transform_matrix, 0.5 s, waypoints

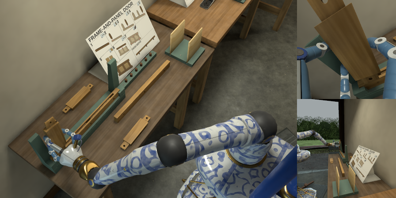R 666 435 211, 100 -3 -8, -9 -43 -90, 64, tips 0 -38 146, 43 24 147, -31 12 144. Base. Camera 57 621 1242, 35 -45 -82, -79 -61 0
matrix: 0.009 -0.086 0.996 0.666 -0.902 -0.431 -0.029 0.435 0.431 -0.899 -0.081 0.211; gripper: 0.064; thumb: 0.000 -0.038 0.146; index: 0.043 0.024 0.147; middle: -0.031 0.012 0.144
base: 0.000 0.000 0.000

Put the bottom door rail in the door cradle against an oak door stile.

matrix: 0.038 0.031 0.999 0.671 -0.859 -0.509 0.049 0.438 0.510 -0.860 0.007 0.209; gripper: 0.050; thumb: 0.000 -0.031 0.144; index: 0.021 0.009 0.142; middle: -0.019 0.015 0.142
